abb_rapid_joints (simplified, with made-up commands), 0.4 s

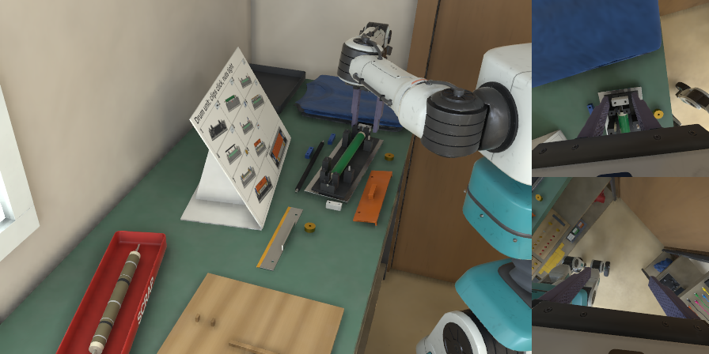R joints -2 114 35 122 -52 103 -136, 290 -331 321, 0 0 -100, 0 -100 0, 128. L joints 88 7 -99 44 95 -82 -4, 611 100 53, 1 0 -100, -66 -75 -1, 50. Torso joints 363. Base. Camera -620 752 782, 80 -24 -55, -28 -96 1
T_ROB_R: MoveAbsJ [-1.7,113.5,35.3,121.5,-51.7,102.8,-136.0], v10, fine, tool0;
T_ROB_R: g_MoveTo 128.0;
T_ROB_L: MoveAbsJ [87.9,7.5,-99.2,44.5,95.0,-81.7,-4.4], v10, fine, tool0;
T_ROB_L: g_MoveTo 50.2;
Set_torso [362.7];
Set_base [0.0,0.0,0.0];

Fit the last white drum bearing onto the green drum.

T_ROB_L: MoveAbsJ [89.6,8.5,-98.3,46.4,95.2,-83.4,-3.6], v30, fine, tool0;
